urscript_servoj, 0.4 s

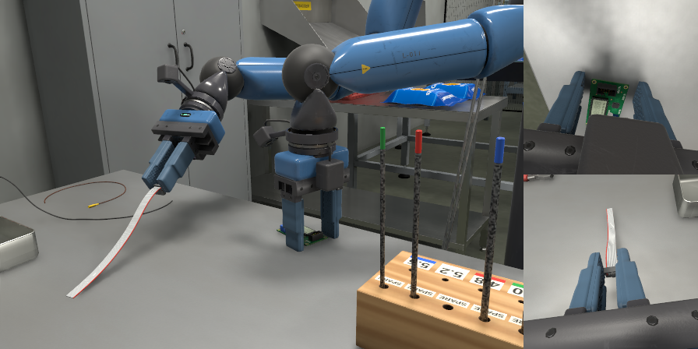R joints 18 13 81 41 -53 128, 666 -286 93, 78 30 -55, 36 -93 0, 17. L joints -37 36 47 0 -84 121, 524 -120 12, 0 0 -100, 99 -11 0, 56. Torso joints 763. Camera 978 297 287, -63 -72 -29, -74 67 -4
servoj([0.3215, 0.2199, 1.4223, 0.7237, -0.9251, 2.2277]) # right
rq_move(210) # right
servoj([-0.6468, 0.6349, 0.8260, 0.0004, -1.4608, 2.1033]) # left
rq_move(104) # left
set_torso([0.763])

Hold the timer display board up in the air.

servoj([0.3217, 0.2210, 1.4202, 0.7243, -0.9248, 2.2271]) # right
rq_move(255) # right
servoj([-0.6485, 0.6335, 0.8216, -0.0003, -1.4551, 2.1051]) # left
rq_move(227) # left
